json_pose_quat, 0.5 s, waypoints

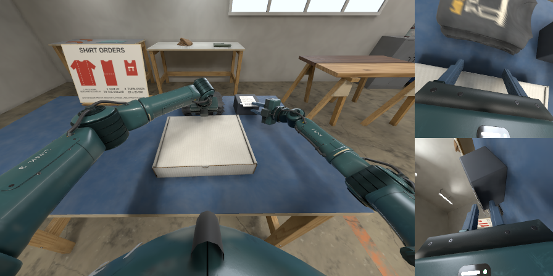R 740 -237 71, 81 54 -22, -26 0 -97, 25. L 686 15 65, 59 0 -81, 3 -100 2, 87. Base. Head 0 42. Camera 113 0 424, 74 0 -67, 0 -100 0
{"right": {"position": [0.740, -0.237, 0.071], "rotation": [0.571, -0.659, 0.418, -0.255], "gripper": 0.025}, "left": {"position": [0.686, 0.015, 0.065], "rotation": [0.003, 0.951, 0.017, 0.309], "gripper": 0.087}, "base": [0.000, 0.000, 0.000], "head": [0.001, 0.733]}

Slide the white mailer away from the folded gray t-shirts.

{"right": {"position": [0.754, -0.226, 0.071], "rotation": [0.571, -0.658, 0.418, -0.256], "gripper": 0.022}, "left": {"position": [0.658, 0.014, 0.064], "rotation": [0.004, 0.952, 0.006, 0.304]}}
